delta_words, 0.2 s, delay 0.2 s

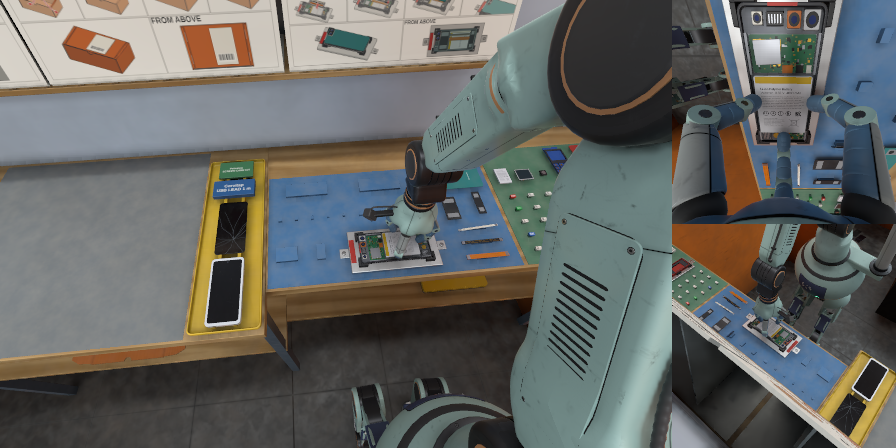R 154 623 348, 0 100 0, 41 0 91, 56, tips 0 -37 146, 31 20 146, -30 17 145. Base. Camera 1488, 0 85 53, 100 0 0

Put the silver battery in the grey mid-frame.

R right 3 down 5 tipaway 0 close 15t500507498i492494498m506497498
